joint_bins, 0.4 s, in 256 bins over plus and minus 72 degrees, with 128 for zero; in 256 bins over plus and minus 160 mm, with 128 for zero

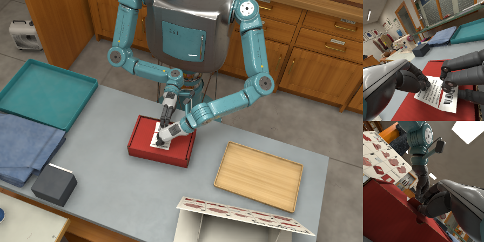R joints 44 9 -83 99 -49 -81 85, 509 49 91, 76 5 -64, 64 4 77, 8, tips 15 43 123, 20 65 123, 4 68 123. L joints 63 29 -59 83 72 -50 5, 583 58 90, -8 -32 -94, -78 61 -15, 0, tips 15 -56 120, 22 -48 123, 5 -48 122. Torso joints 282. Base. Camera 1305 332 1337, -55 -15 -82, -31 95 3

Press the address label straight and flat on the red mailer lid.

128 128 128 128 128 128 128 30 128 128 128 128 129 128 128 128 128 128 128 128 128 128 128 128 0 128 128 128 128 128 128 128 128 128 128 128 128 128
